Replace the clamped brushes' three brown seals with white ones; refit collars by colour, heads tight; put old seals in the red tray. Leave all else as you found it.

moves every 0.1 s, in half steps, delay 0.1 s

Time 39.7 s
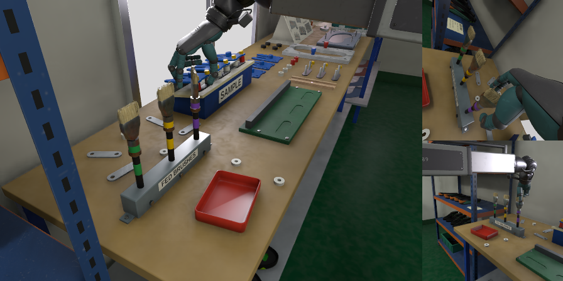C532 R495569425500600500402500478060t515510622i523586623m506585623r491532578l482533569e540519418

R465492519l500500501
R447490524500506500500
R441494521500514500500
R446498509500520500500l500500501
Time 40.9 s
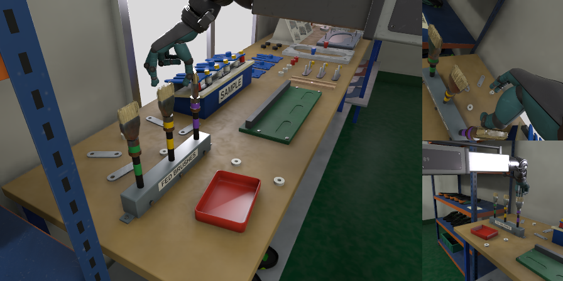C532 R482567422500600500401500512057t515512622i523585623m506585623r491532578l482532570e530517407

R548500529500524500500t500497500
R532500542500522500500
R512500551500522500500t498497500
R493500554500524500500
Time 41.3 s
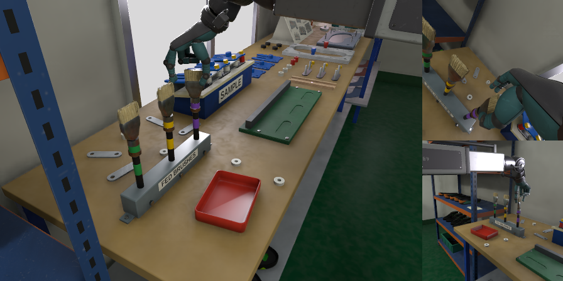C532 R491567426500600500404500529059t517511622i523585623m506585623r491532578l482532570e539518406

R475500550500524500500t497499500
R461500537502522499500
R452500521502522499500t497501500
R455500502500524500500t499502500
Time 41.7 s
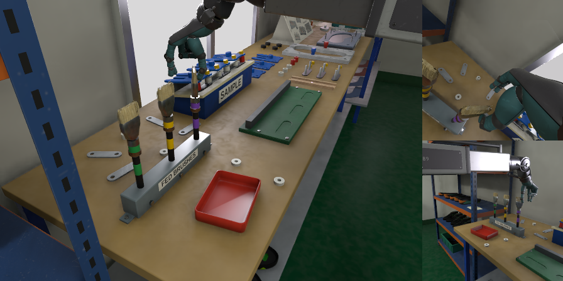C532 R488567435500600500410500544062t515508622i523585623m506585623r491532578l482532570e534517411

R466500484500524500500
R484500470500524500500t502502500
R502500462501524502500
R522500461500524500500t503501500
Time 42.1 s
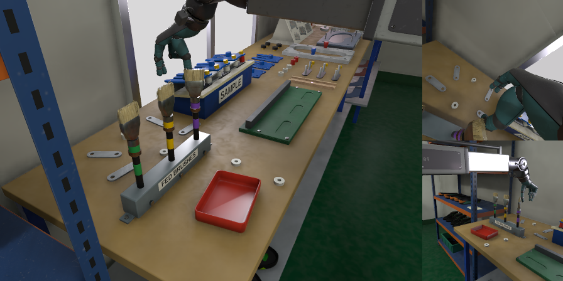C532 R481566433500600499420500561059t512511622i523585623m506585623r491532578l482532570e526517403

R538500465502522499500t503499500
R549500482500522500500t502498500
R555500500500524500500t501497500
R543500508500518500500
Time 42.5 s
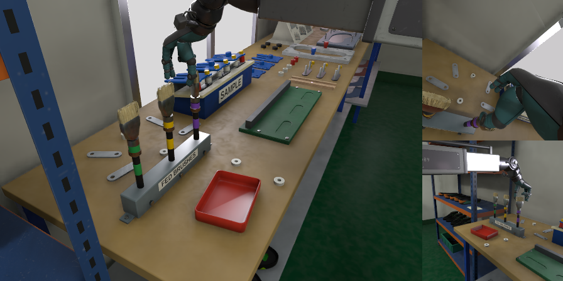C532 R487566427499600500430500571058t516512622i523585623m506585623r491532578l482532570e531517396

R522500506t498497500
R505502504499502498500
Rt497498500
R499500503t497499500
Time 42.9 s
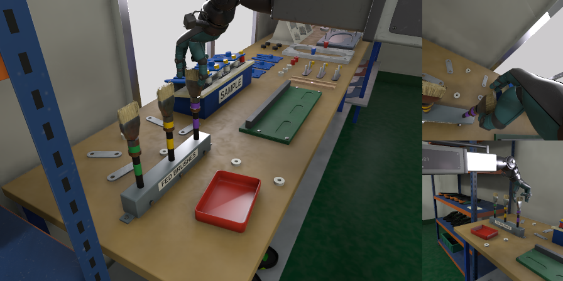C532 R493566428500600500436500577061t517509622i523585623m506585623r491532578l482532570e535517395

R507500512500504500500
R517500532500514500500t498501500
R515500549500520500500
R503500555500524500500t498502500
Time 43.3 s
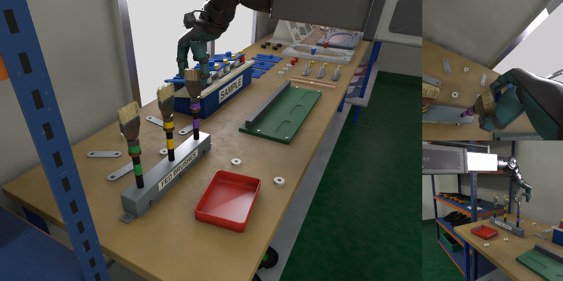C532 R495566431500600500441500581062t515508622i523585623m506585623r491532578l482532570e535517398

R485500552500524500500
R471500543502524499500t499503500
R463500525502522499500
R463500504500522500500
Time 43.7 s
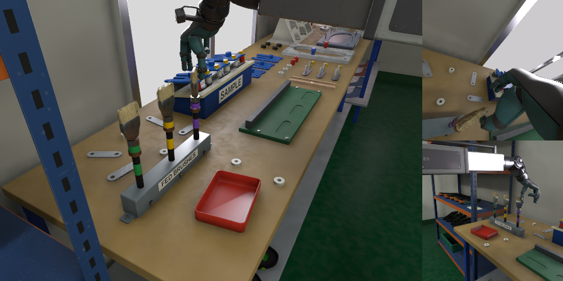C532 R492566441500600500456500590060t513509622i523585623m506585623r491532578l482532570e527517404

R470500482500524500500t502502500
R481500465500524500500
R498500455502524499500t503500500
R514500451500524500500t503498500
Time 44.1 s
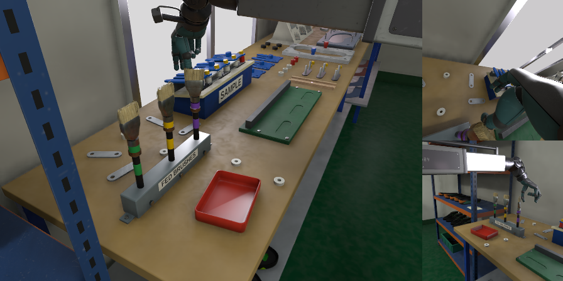C532 R487566438500600500469500595057t513513622i523585623m506585623r491532578l482532570e520517400

R532500458500524500500t503497500
R545500471500524500500t501496499
R537500484500518500500
R511500496t498496500
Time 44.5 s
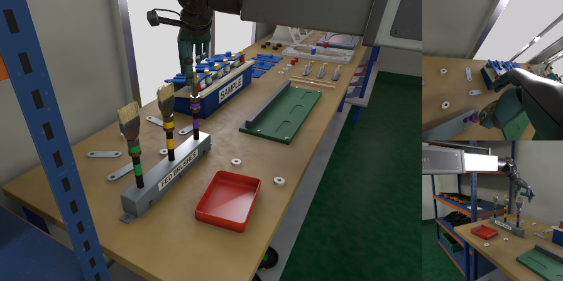C532 R492566429499600500486500599058t518512622i523585623m506585623r491532578l482532570e522517390

R499504494499510498500t497498500
R505510484499522498500
R510510481499546498500t498500500
R506506490500568500500t500501501
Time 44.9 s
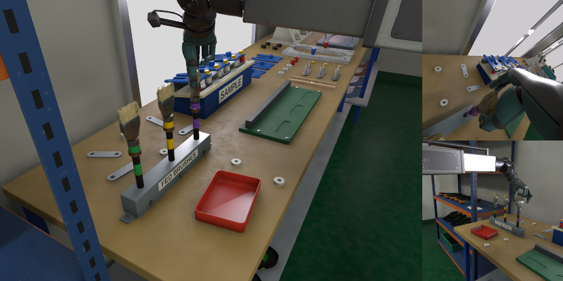C532 R494567427499600500497500600061t515509621i523585623m506585623r491532578l482532570e521518388

R499502498500584500500
R499502503499590498500t500501500
R499500503499592498500
R499500503499590498500
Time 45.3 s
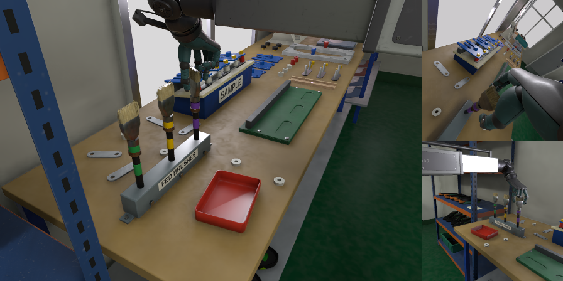C532 R495568425499600500550500587060t515510622i523585623m506585623r491532578l482532570e508518388

R499498503499570498500
R499500503499538498500
R499500503
hold
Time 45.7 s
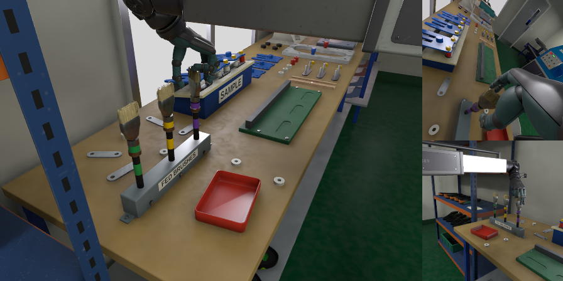C532 R495568425500600501585500553060t515510622i523585623m506585623r491532578l482532570e496518396

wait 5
Rt500501500i500499500m500498500
Rt500504500i500496500m500495500
hold
Rt500504500i500496500m500495500
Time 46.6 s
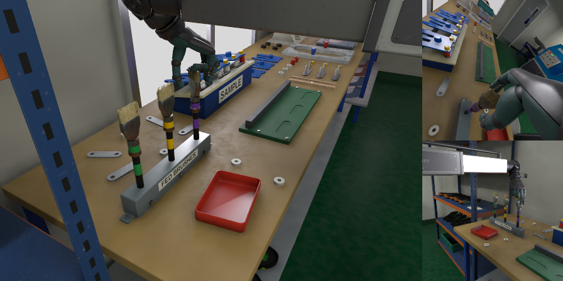C532 R495568425500600501585500553057t515511622i523584623m506583623r491532578l482532570e496518396

Ri500496500m500495500
Rt500502500i500496500m500495500
Rt500502500i500496500m500495500
Rt500503500i500496500m500495500
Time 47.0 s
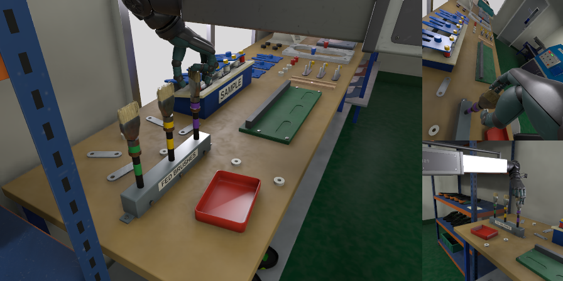C532 R495568425500600501585500553047t515515622i523579623m506576623r491532578l482532570e496518396

Ri500495500m500495500
Rt500503500i500494500m500495500
Rt500503500i500494500m500495500
Rt500504500i500494500m500495500
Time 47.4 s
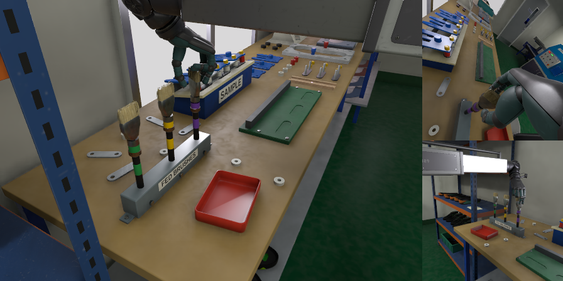C532 R495568425500600501585500553037t515519622i523572623m506570623r491532578l482532570e496518396

Rt500504500i500494500m500495500
Rt500505500i500494500m500495500
Rt500505500i500494499m500495500
Rt499505500i500494499m500495500
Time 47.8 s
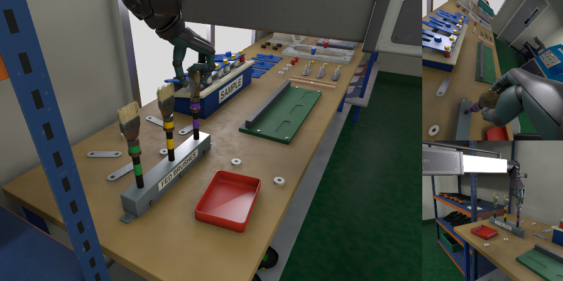C532 R495568425500600501585500553027t516523622i523565623m506564623r491532578l482532570e496518396

Rt499505500i500495499m500495500
Rt500505500i500499500m500495500
Rt500505500i500503501m500500499
Rt500505500m500501499
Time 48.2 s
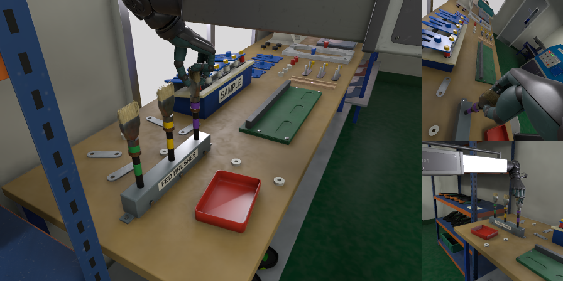C532 R495568426500600501585500553016t515529622i524561623m506559624r491532578l482532570e496518396

Rt500505500
Rt500502500i500499500m500498500
Rt501508497i499494499m500494498r500499498l501500499
Rt502515494i499490498m499490496r500499496l501499496
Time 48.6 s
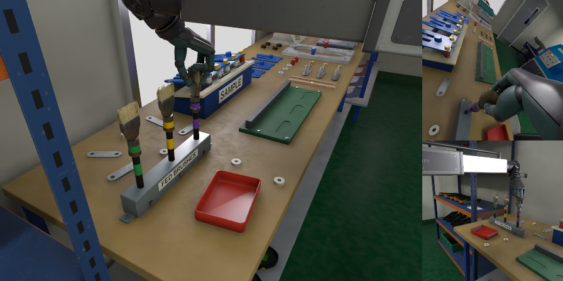C532 R495568425500600501585500553014t515533622i523562623m506561623r491531578l482532570e496518396

R501500502500494500500t502520491i499489497m499488494l502499496
R501500502500470500500r500499496l502499496
R501498502500444500500t502520492m500488495r500499496l502500496
R502498504500430500500i498490497r500499496l501499496
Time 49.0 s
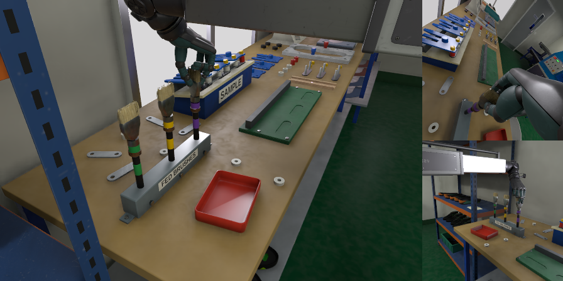C532 R495568425500600500577500564011t515533621i524560622m506559622r492530574l483531565e498518395

R502496504500426500500r500499496l501499496
R501496502500426500500r500499496l500499496
R500496504500426500500
R500494504501426502500t501521491r500499496l500500498
